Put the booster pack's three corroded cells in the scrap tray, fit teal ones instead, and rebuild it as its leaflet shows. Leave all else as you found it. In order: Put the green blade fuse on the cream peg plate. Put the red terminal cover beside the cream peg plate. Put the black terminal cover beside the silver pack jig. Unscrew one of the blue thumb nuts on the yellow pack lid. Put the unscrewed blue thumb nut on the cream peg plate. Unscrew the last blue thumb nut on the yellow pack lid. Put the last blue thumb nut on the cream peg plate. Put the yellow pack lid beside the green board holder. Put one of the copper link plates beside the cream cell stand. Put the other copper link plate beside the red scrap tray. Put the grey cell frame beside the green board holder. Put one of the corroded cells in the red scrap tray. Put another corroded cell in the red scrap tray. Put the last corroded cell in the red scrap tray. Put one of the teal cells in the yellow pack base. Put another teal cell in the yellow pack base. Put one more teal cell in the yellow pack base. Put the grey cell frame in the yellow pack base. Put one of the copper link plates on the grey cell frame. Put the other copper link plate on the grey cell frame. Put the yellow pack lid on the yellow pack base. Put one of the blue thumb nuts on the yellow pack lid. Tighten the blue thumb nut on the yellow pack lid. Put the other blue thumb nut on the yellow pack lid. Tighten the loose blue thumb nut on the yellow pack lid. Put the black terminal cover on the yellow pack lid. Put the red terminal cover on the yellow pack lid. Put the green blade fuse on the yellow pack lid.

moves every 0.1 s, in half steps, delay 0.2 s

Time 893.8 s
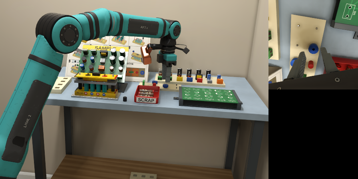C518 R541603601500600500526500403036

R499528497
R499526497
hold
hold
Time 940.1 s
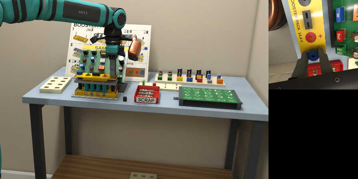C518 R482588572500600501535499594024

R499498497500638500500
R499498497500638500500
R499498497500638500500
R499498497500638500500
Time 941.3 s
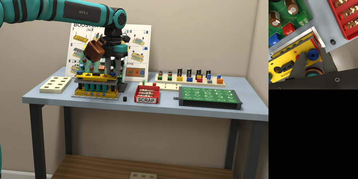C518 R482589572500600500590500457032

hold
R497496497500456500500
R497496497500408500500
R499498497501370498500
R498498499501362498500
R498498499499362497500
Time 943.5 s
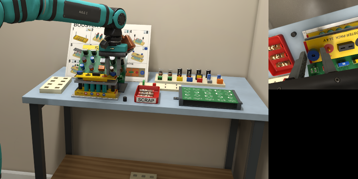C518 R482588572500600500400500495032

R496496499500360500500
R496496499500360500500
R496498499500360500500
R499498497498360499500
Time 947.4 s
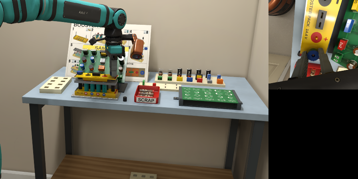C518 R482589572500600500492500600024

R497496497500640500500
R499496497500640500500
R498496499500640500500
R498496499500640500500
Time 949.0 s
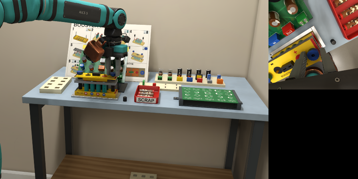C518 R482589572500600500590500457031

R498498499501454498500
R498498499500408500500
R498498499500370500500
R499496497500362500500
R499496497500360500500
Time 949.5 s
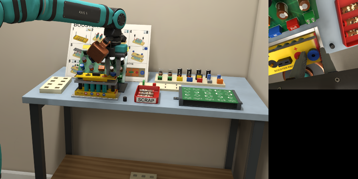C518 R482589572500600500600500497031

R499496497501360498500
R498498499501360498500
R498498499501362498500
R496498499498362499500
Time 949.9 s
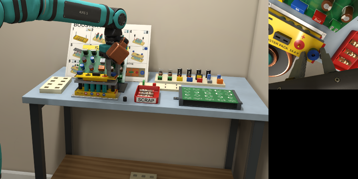C518 R482589572500600500569500572031

R497498497498362499500
R497498497500360500500
R499496497500360500500
R499496497500360500500
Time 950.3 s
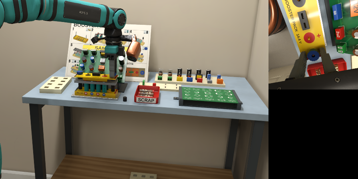C518 R482589572500600500483500599031

R498496499501360498500
R498498499500362500500
R499496497502362501500
R499498497500362500500
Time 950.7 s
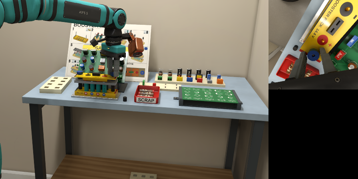C518 R482589572500600499416501554031

R499498497500360500500
R496498499500360500500
R498496499500360500500
R499496497500360500500
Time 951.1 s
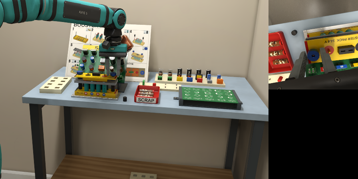C518 R482589572501600500401500484031

R499496497500360500500
R499498497500360500500
R498498499500362500500
R498498499498362499500
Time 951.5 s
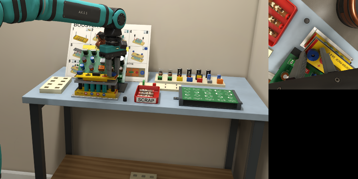C518 R482589572501600500445501416031

R496498499498362499500
R496498499498360499500
R499498497497368501500
R499496497500406500500
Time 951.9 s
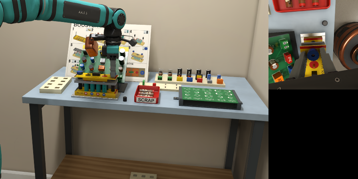C518 R482589572501600500524500403031

R499496497500450500490
R498496499500482500500
hold
hold
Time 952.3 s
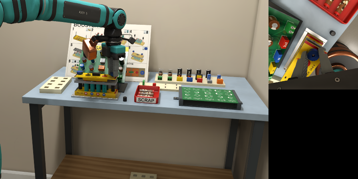C518 R482589572500600500562500422025

R497496497500500500495
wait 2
R497496497500546500500
R497496497500592500500
R499496497500630500500
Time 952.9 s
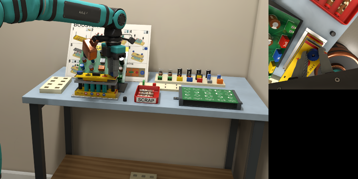C518 R482589572500600500560500420024

R499496497500638500500
R499496497500640500500
R497496497502640501500
R497496497502640501500
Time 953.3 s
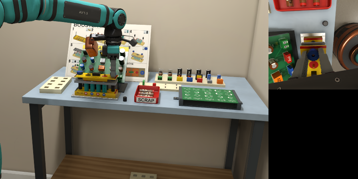C518 R482589572500600500486500401024

R497496497501640498500
R498496499500640500500
R498496499500640500500
R499496497501640498500
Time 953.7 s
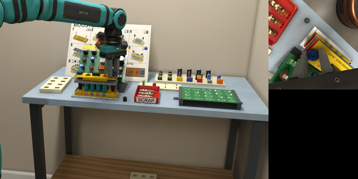C518 R482589572500600500417500444024

R497496497501640498500
R497496497501640498500
R497496497501640498500
R499496497501640498500
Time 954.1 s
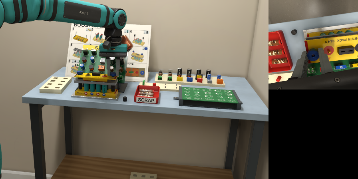C518 R482589572500600500403500524024

R499496497501640498500
R499496497500640500500
R499496497500640500500
R499496497500638500500
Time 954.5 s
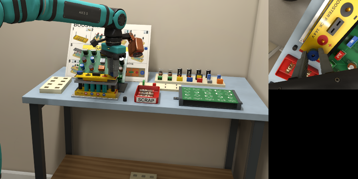C518 R482589572500600500452500588024

R498496499500638500500
R498496499500640500500
R498496499500640500500
R497496497500640500500
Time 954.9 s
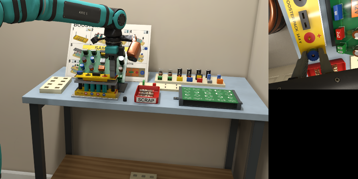C518 R482589572500600500532500595024

R497496497500638500500
R497496497500640500500
R499496497500640500500
R498496499500640500500
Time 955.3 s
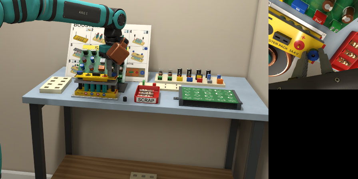C518 R482589572500600500592500540024

R499496497500632500500
R499496497502594501500
R497496497503550499510
R497496497501518498507
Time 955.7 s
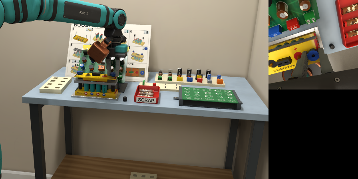C518 R482589572500600500594500465024

hold
R498498499500502500500
hold
hold
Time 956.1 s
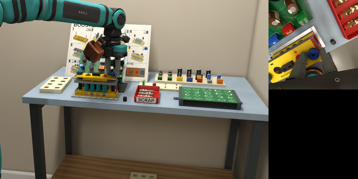C518 R482589572501600500590499457031

hold
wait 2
R498498499500454500500
R498498499500408500500
R499498497500370500500
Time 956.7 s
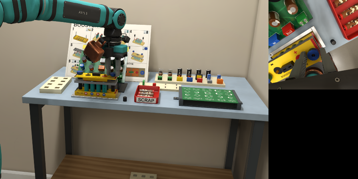C518 R482589572500600500595500468031

R499498497500362500500
R499498497498360499500
R498498499498360499500
R496496499499360497500
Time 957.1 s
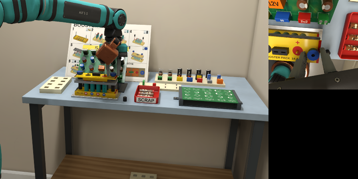C518 R482589572500600500588500547031

R496496499501360498500
R497496497501362498500
R499498497500362500500
R499498497500362500500
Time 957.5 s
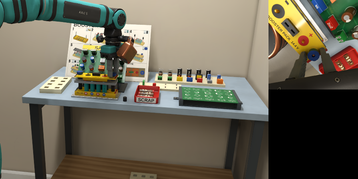C518 R482589572500600500534500594031

R498498499500360500500
R498496499500360500500
R498496499500360500500
R499496497500360500500
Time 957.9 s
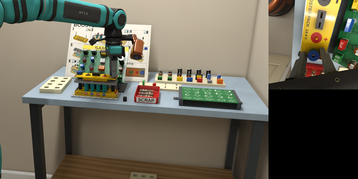C518 R482589572500600500445500583031

R499498497500360500500
R497498497500362500500
R498498499500362500500
R498496499500362500500
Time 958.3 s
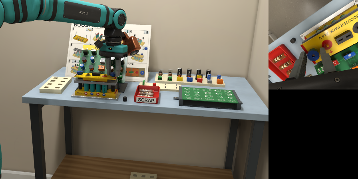C518 R482589572500600499403500525031

R499496497500360500500
R499498497500360500500
R497498497500360500500
R498498499500360500500
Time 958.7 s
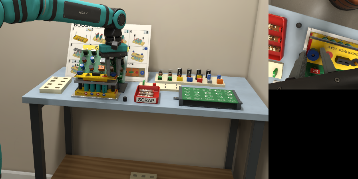C518 R482589572501600500422500437031

R498496499500360500500
R499496497500362500500
R499498497498362499500
R497498497498362499500
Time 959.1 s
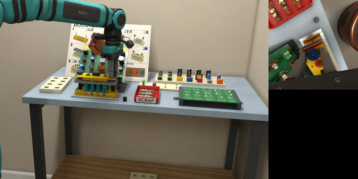C518 R482589572501600500484501401031

R496498499498368499500
R498498499497404501500
R498496499500448500490
R498498499500482500500
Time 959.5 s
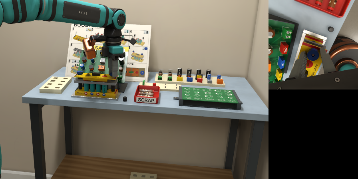C518 R482589572501600500557500418031

hold
hold
R499496497500500500495
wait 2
R499496497500546500500
R499496497500592500500
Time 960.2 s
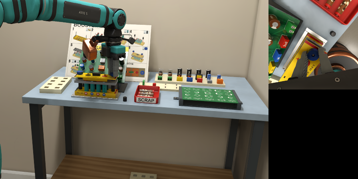C518 R482589572500600500563500422024

R499496497500630500500
R499496497500638500500
R499496497502640501500
R499496497502640501500
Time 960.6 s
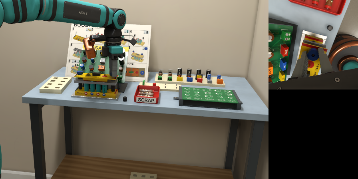C518 R482589572500600500516500401024

R499496497502638501500
R499496497500638500500
R499496497501638498500
R499496497501640498500
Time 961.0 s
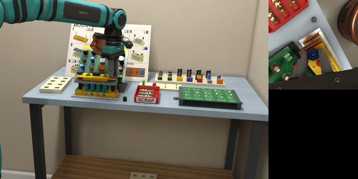C518 R482589572500600500438500422024

R497496497501640498500
R497496497501640498500
R497496497500640500500
R497496497500640500500
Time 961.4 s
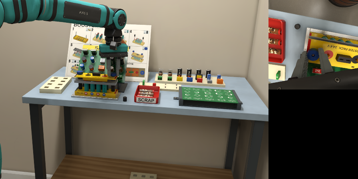C518 R482589572500600500400500493024

R497496497500640500500
R497496497500640500500
R496496499500638500500
R496496499498638499500
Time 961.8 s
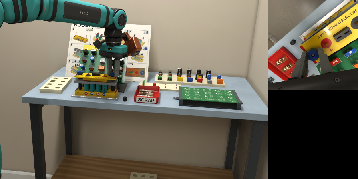C518 R482589572500600501428499569024

R496496499498638499500
R497496497500640500500
R497496497500640500500
R497496497500640500500
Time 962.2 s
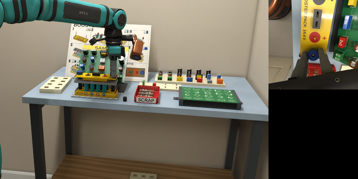C518 R482589572500600500502500600024

R498496499500640500500
R498496499500640500500
R498496499500640500500
R498496499502640501500
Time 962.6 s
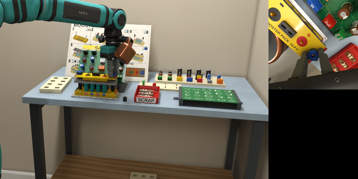C518 R482589572500600500575500566024

R498496499502640501500
R499496497502632501500
R499496497502594501500
R499496497500550500510
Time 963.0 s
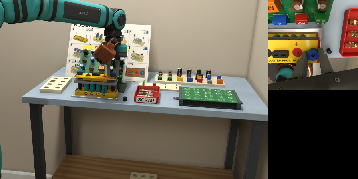C518 R482589572500600500599500488024

R499496497500518500507
R498498499
hold
hold
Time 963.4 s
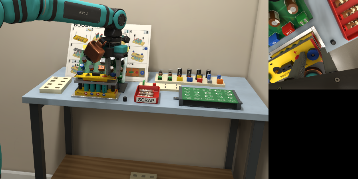C518 R482589572500600500590500457031

hold
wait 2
R497498497501454498500
R497498497500408500500
R497496497500370500500
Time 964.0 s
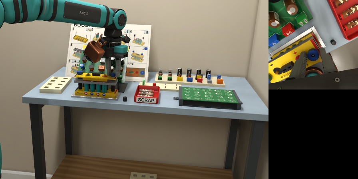C518 R482589572500600500592500461031

R498496499500362500500
R498496499500360500500
R498498499501360498500
R499498497501360498500
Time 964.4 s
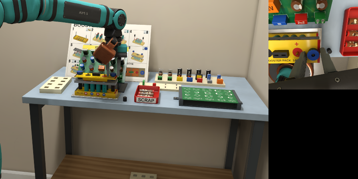C518 R482589572500600500596500528031

R499498497501362498500
R497496497498362499500
R496496499498362499500
R498498499500360500500
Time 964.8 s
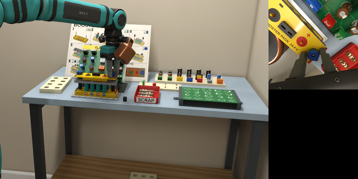C518 R482589572500600500544500590031

R498498499500360500500
R499498497500360500500
R499496497501360498500
R499496497500360500500
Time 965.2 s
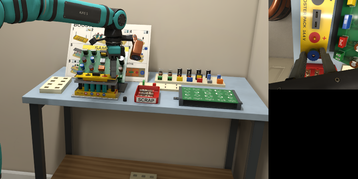C518 R482589572500600499463500593031

R499496497500362500500
R498498499500362500500
R498498499502362501500
R497498497500360500500
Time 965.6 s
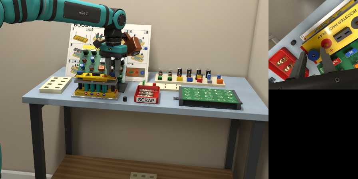C518 R482589572500600499403501526031

R497496497500360500500
R499498497500360500500
R498498499500360500500
R498498499500360500500
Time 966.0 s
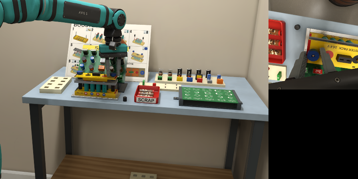C518 R482589572501600500411501455031

R496496499498360499500
R499496497498362499500
R499498497498362499500
R499498497499362502500
